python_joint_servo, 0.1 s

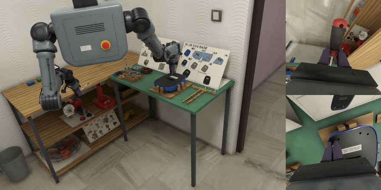R joints 26 20 26 52 -43 -82 -108, 509 -515 96, -1 1 -100, -88 -48 0, 8. L joints -31 4 7 126 -43 -68 -4, 311 224 143, 37 -11 -92, 67 72 18, 27. Torso joints 603. Base. Camera -1210 -113 933, 86 -7 -51, -14 -98 -11
right.servo_j([0.453, 0.358, 0.452, 0.899, -0.748, -1.433, -1.886])
right.gripper.move(0.008)
left.servo_j([-0.550, 0.071, 0.129, 2.206, -0.746, -1.190, -0.078])
left.gripper.move(0.027)
torso.move(0.603)
base.move(0.000, 0.000, 0.000)

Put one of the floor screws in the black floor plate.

right.servo_j([0.428, 0.306, 0.488, 0.965, -0.544, -1.465, -1.604])
right.gripper.move(0.000)
left.servo_j([-0.548, 0.069, 0.130, 2.206, -0.749, -1.191, -0.077])
left.gripper.move(0.000)
